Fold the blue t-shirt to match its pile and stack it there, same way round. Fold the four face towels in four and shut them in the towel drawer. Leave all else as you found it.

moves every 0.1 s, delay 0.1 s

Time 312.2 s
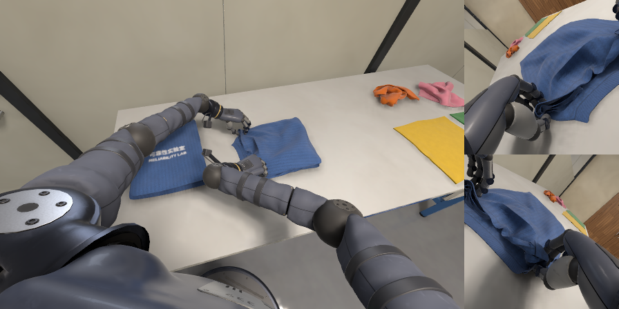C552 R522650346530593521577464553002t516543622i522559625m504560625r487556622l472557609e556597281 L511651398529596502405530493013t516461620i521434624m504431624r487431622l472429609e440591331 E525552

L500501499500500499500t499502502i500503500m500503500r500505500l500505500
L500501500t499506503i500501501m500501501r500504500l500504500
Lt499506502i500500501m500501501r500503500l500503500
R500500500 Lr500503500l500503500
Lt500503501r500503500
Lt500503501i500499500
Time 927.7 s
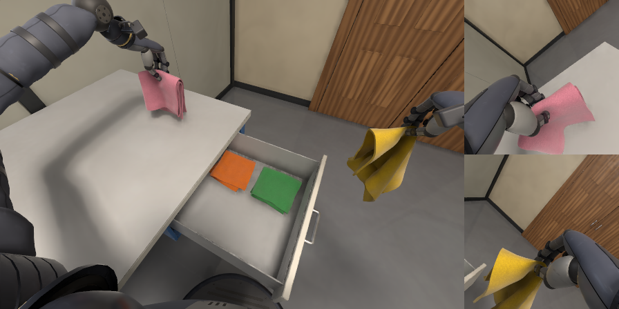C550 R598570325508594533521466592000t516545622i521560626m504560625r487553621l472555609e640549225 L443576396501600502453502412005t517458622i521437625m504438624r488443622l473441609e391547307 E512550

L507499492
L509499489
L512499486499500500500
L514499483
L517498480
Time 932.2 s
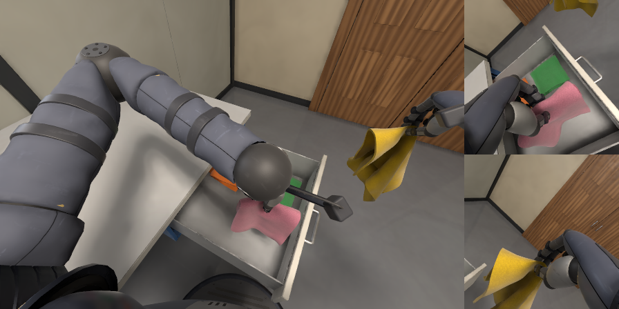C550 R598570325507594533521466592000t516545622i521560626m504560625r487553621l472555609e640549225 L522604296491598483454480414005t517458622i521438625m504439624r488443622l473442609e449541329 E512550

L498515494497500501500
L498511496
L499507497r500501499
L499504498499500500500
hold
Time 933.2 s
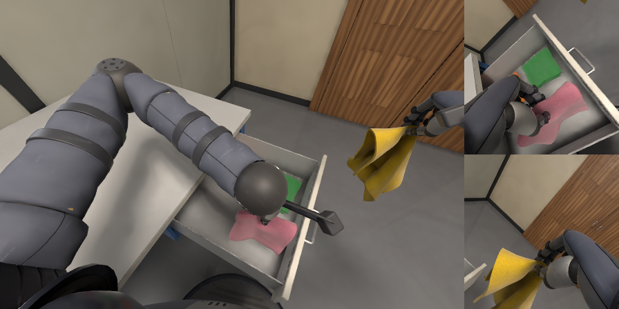C550 R598570325507594533521466592000t516545622i521560626m504560625r487553621l472555609e640549225 L522611293489597478454476415005t517459622i522438625m504439624r488444621l473442609e450547330 E512550

L498503497
L497505495499500501500
L497507494498500501500
L496509492497500501500
L496510492496500501500
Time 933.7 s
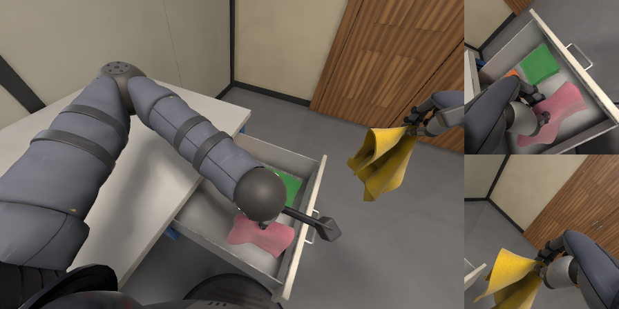C550 R598570325507594533521466592000t516545622i521560626m504560625r487553621l472555609e640549225 L520614290487596477454474415005t517459622i522439625m504439624r488444621l473442609e451548330 E512550

L496512493496500502500
L496513493496500503500
L497513494496500503500
L498514496495500503500
L498515497494500503500r500501500
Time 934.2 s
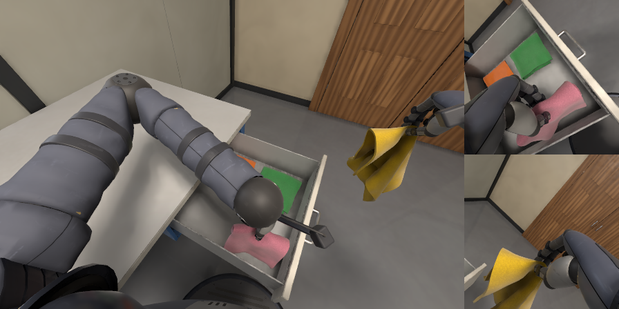C550 R598570325507594533521466592000t516545622i521560626m504560625r487553621l472555609e640549225 L518620286483594469456465417005t517459622i522439625m504439624r488444621l473442609e452554330 E512550

L498514498494500503500
L499514499494500503500
L500515500494500503500e499509499
L501515502494500503500e499508499
L502513505495500502500t502474487e499506499
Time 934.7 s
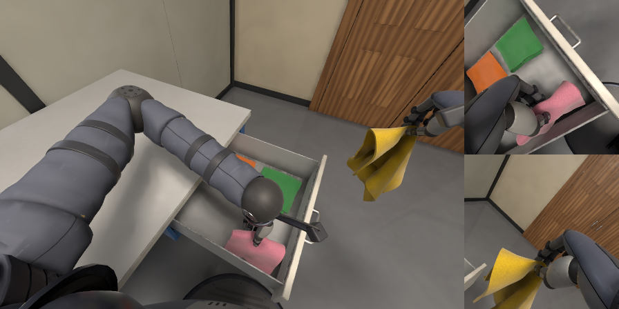C550 R598570325507594533521466592000t516545622i521560626m504560625r487553621l472555609e640549225 L518629285478588459458453422005t517459622i522439625m504439624r488444622l473442609e451560329 E512550

L504512508496500502500
L505511510497500502500
L506509511498500501500m501507498
L506509511498500501500
L505509510
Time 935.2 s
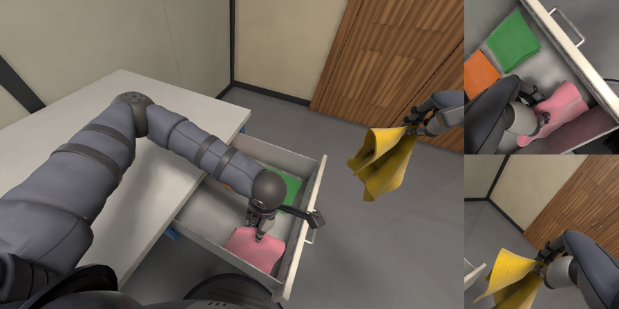C550 R598570325507594533521466592000t516545622i521560626m504560625r487553621l472555609e640549225 L520635290475585453460447425005t517459623i522439625m504440624r488444621l473442609e451563329 E512550

L505509510499500500500
L505510510m500507497
L505510509
L505510509
L505510509
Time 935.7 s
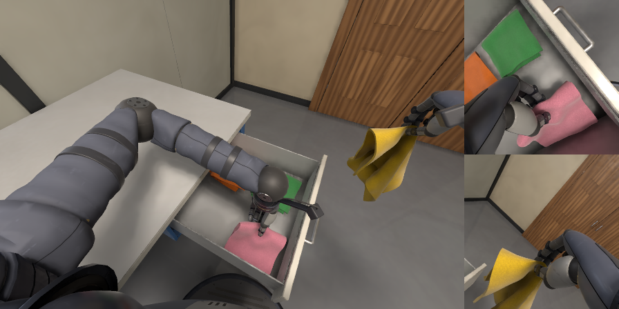C550 R598570325507594533521466592000t516545622i521560626m504560625r487553621l472555609e640549225 L523640295474584452460446426005t517459623i522439625m504440624r488444621l473442609e451566329 E512550

L505511509501499500500
L505511509502499499500
L504510509
L504510509501500499500
L504509507502500499500
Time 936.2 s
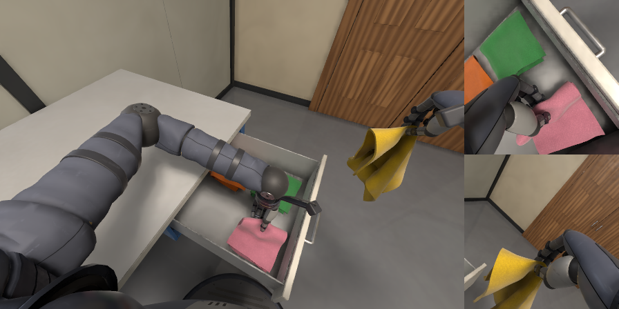C550 R598570325507594533521466592000t516545622i521560626m504560625r487553621l472555609e640549225 L526646300475585453460447425005t517459623i522439625m504440624r488444621l473442609e453569328 E512550

L503507506502500499500
L502505505502500499500
L502503503
hold
L500500500
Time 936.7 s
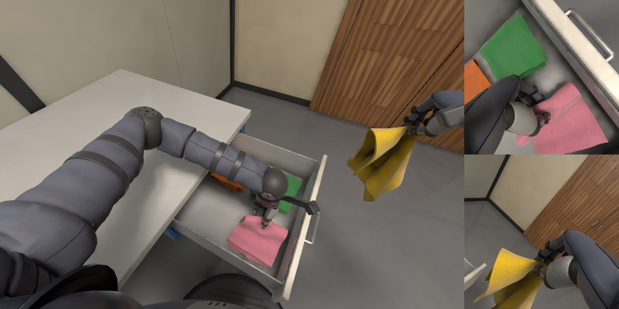C550 R598570325507594533521466592000t516545622i521560626m504560625r487553621l472555609e640549225 L527649303477587456459450424005t517459623i522439625m504440624r488444621l473442609e454571328 E512550

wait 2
L499498499
L499495498
L498492497
L498490496e499491502
L497487495
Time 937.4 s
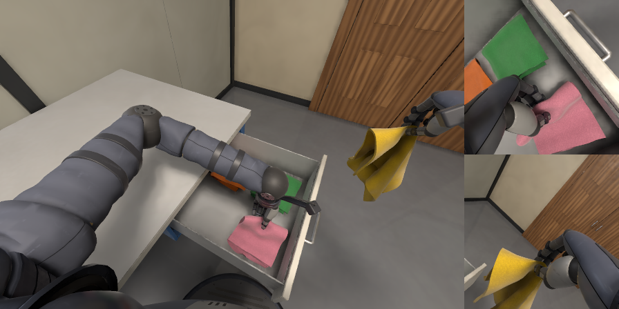C550 R598570325507594533521466592000t516545622i521560626m504560625r487553621l472555609e640549225 L527647302477587456459450423005t517459623i522439625m504440624r488444621l473442609e453570328 E512550

L497485493501500500500
L496484493501500499500
L496484493
L496484493501500500500i498519493
L496484492501500500500
